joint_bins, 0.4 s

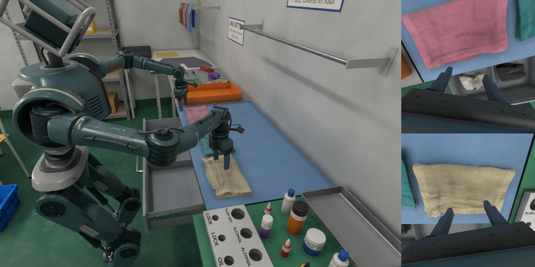R joints 78 23 -85 68 75 -87 30, 572 -146 881, 5 -7 -100, 27 -96 9, 70. L joints 88 63 -101 83 90 -73 -9, 502 416 886, 7 -1 -100, -48 -88 -2, 70. Torso joints 396. Base. Camera 327 -861 1472, 18 83 -52, 98 -22 0

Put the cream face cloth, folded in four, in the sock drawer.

123 119 133 102 132 131 140 162 123 97 124 79 138 138 162 163 127 128 128 128
